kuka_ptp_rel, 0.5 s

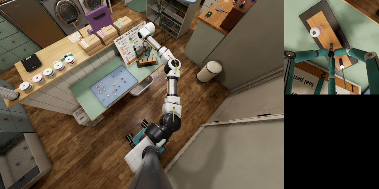R joints 102 54 -86 54 87 -98 -91, 668 -594 117, 0 0 -100, -2 100 0, 12, tips 0 -14 199, 11 6 198, -9 6 198. Torso joints 253. Base. Camera 131 -47 950, 27 -23 -93, -66 -75 0

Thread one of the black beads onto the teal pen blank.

PTP_REL {A1 -1.37, A2 0.24, A3 0.22, A4 0.39, A5 -0.12, A6 1.17, A7 0.14}
GRIP(0.0)
